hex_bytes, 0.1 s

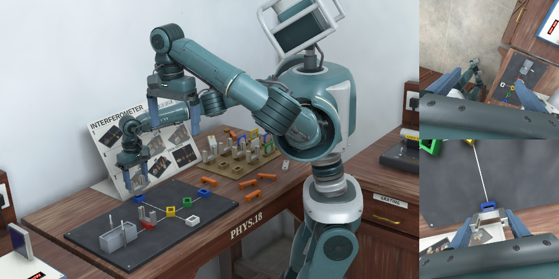R -309 887 1801, 0 100 0, -68 0 -74, 65. L -115 495 1298, 0 100 -1, -82 0 57, 110. Base. Camera 1824, -2 38 92, 100 7 0

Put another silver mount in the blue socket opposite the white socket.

80480481E8008008007F1800800800800800800000800800800
